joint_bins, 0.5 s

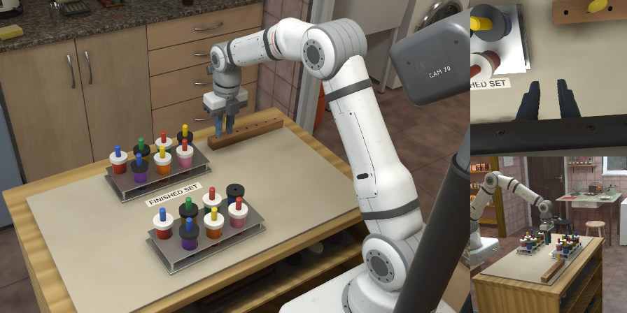R joints -3 34 87 0 58 1, 658 27 1035, 2 0 -100, 2 -100 0, 23. Torso joints 539. Base. Camera -305 631 1815, 66 -44 -61, -53 -85 5

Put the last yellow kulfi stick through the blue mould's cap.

147 175 46 127 165 111 52 128 128 128 128
